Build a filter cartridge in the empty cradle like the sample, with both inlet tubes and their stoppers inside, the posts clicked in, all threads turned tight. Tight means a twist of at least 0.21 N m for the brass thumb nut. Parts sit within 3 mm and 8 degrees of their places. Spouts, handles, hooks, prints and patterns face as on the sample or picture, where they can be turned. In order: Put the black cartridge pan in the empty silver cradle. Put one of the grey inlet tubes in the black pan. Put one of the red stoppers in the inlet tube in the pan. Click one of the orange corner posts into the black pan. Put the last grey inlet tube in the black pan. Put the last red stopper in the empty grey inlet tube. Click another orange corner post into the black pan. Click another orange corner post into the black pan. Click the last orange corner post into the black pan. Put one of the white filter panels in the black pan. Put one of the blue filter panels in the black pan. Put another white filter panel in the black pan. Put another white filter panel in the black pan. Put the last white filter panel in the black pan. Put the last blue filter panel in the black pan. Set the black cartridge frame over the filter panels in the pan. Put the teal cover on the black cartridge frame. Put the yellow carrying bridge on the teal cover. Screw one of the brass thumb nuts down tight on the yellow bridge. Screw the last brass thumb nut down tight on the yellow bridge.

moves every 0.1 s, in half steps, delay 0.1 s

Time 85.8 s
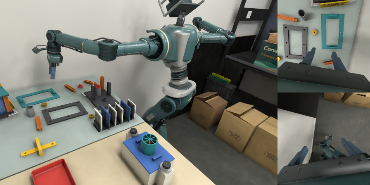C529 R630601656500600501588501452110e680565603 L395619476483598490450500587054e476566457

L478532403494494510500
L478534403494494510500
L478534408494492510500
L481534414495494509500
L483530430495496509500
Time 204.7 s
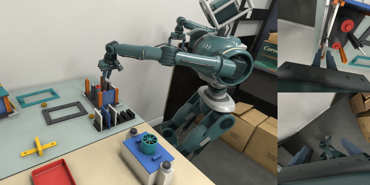C529 R589601624499600501596500528110e661566622 L468619504481595525420500440017e545561455

L539432470489500491500
L553440462487500490500
L562456451487500490500
L568468447487500490500
L573480443487500490500
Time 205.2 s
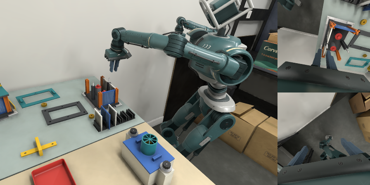C529 R589601624499600501596500528110e661566622 L480605494488598515420500440017e547548444

L576490443487502490500
L575500444487502490500
L567506449489500491500e527474451
L559512456492500490500e523480460
L546514465493500491500
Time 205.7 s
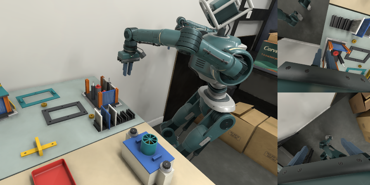C529 R589601624499600501596501528110e661566622 L501604478497600503420500440017e556537424

L531514474494500494500
L517508487495500497500
L509506493
hold
hold
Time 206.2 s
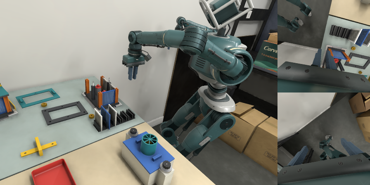C529 R589601624499600501596500528110e661566622 L506606474500600500420500440017e558537421

hold
B501500499
B504499492
B510497479
L499500502 B517495465
B523492452
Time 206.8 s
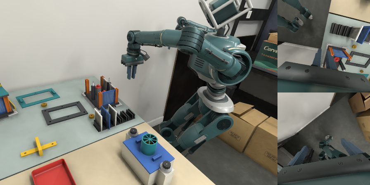C529 R591601626499600501597501524110e664566621 L502606480500600500417500444017e549537426

B527490441
B530489434
B533489429
B533489429
B532489432
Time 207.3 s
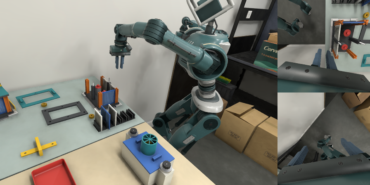C529 R603601636499600501600501500110e673566613 L482606516500600500406500465017e513537454

B530489435
B526491444
B521493455
B514496469
B508498483
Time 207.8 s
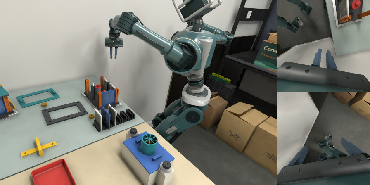C529 R616601642500600501598501479110e679566606 L472606551500600499401500486017e491537481

hold
hold
hold
hold
hold
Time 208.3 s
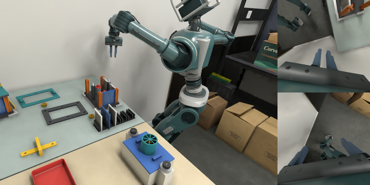C529 R617601642500600501597501477110e679566605 L471606554500600500401500488017e490537482

L501498482500498500500
L505498461500494500500
L508498440500492500500
L510500424500490500505
L510506413500488500500
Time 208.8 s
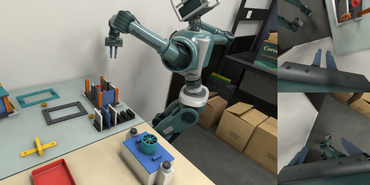C529 R617601642500600501597500477110e679566605 L472606546500600500401500485017e490536474

L511510407500488500500
L512512405500488500500e521504410
L512512405498488499500e527506411
L511512402498488499500e529518408
L511514402500488500500e530542402
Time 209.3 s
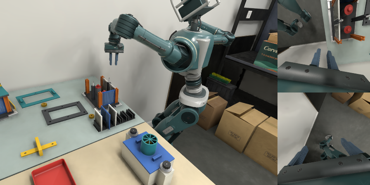C529 R617601642500600501597501477110e679566605 L476609518499600500404499472022e497538444

L510516404500488500500e534552406
L510516404498488499500e541562408
L510514404498488499500
L511516402498486499500
L511518402500486500500
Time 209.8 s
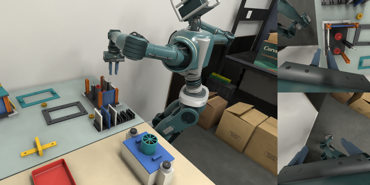C529 R617601642500600501597500477110e679566605 L479613491500600500408500461022e510554419

L510518404500488500500
L511518402498488499500
L511518402498488499500
L510518404498488499500
L510518404497486501500
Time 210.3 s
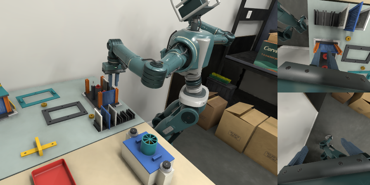C529 R617601642500600501597501477110e679566605 L482618464500600501413500450022e532574405

L509520410497488501500
L509520415498490499500e567534484
L508518428498490499500e555520489
L508518440498492499500
L503512460500494500500
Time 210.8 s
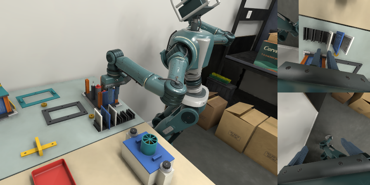C529 R617601642500600501597501477110e679566605 L485623442500600500419500441022e548583401

L501508475
hold
hold
L500500500
hold
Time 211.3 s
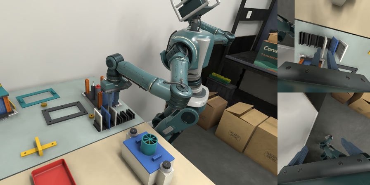C529 R617601642500600501597500477110e679566605 L485624437500600500420500440022e551584401

hold
hold
hold
L502500501
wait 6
L498512499
L497526498
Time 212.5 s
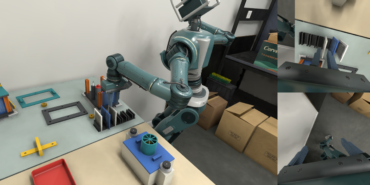C529 R617601642500600501597500477110e679566605 L485625437500600500420500440022e551584401

L497534498497502501500
L498536499
L500534500
L500528500e504508500
L500518500
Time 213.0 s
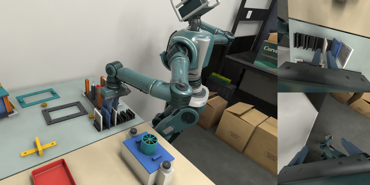C529 R617601642500600501597501477110e679566605 L485635437500600499420499440022e552584401

L500508500
hold
L500502500
L500500500500500500478
hold
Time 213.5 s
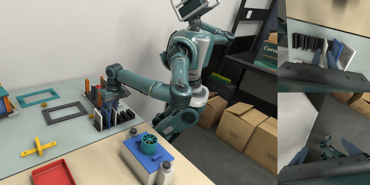C529 R617601642500600501597500477110e679566605 L485636437500600499420499440017e552584401

L500500500
hold
hold
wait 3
L500492500
L500482500
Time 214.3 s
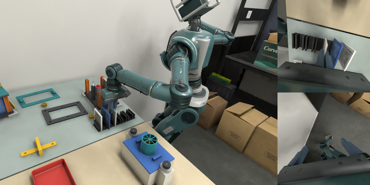C529 R617601642500600501597500477110e679566605 L485636437500600499420499440004e552584401

L500474500
L499468502
L496460502
L491450507
L484438516e468488502
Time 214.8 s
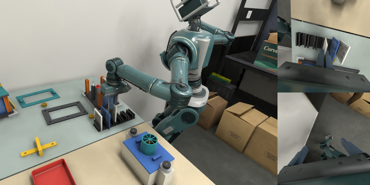C529 R617601642500600501597500477110e679566605 L484627437500600499420499441004e549582401

L475428527e449482507
L464426537501500498500
L457430545
L453438551
L452446558
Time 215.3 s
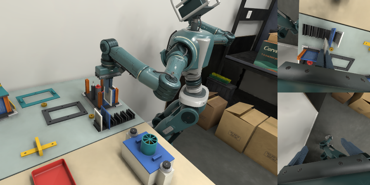C529 R617601642500600501597500477110e679566605 L476607447500600499420500440004e532572404

L448456565
L447470566
L451492567
L461512563
L473528549
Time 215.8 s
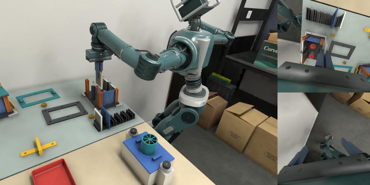C529 R617601642500600501597500477110e679566605 L462600464501600499420500440004e514560415

L484536535
L493532519
L498520511502500501500
L500510504
hold
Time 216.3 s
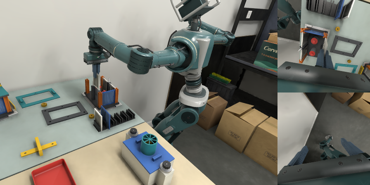C529 R617601642500600501597500477110e679566605 L459607472500600500420500440004e511560417

L500500500
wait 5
L502504501
L503508499
L503510499
L500508500
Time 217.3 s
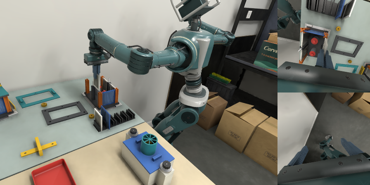C529 R617601642500600501597500477110e679566605 L459608472500600500420500440004e512560417

L500508500
L500508500
L500508500
L500506500
L500504500
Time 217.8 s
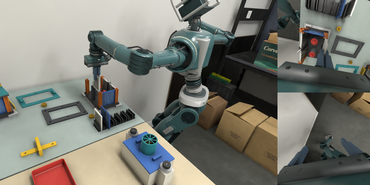C529 R617601642500600501597500477110e679566605 L459610472500600500420500440004e511560417

hold
hold
hold
L500512500
L500528500
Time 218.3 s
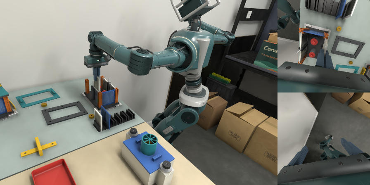C529 R617601642500600501597500477110e679566605 L459611472500600500420500440004e511561417

L500540500e499500502
L501548498
L500550500
L500552500
L500546500
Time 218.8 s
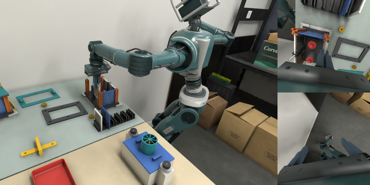C529 R617601642500600501597501477110e679566605 L459623472500600500420500440004e511562417

L500540500
L500532500
L500522500
L500512500
L500506500
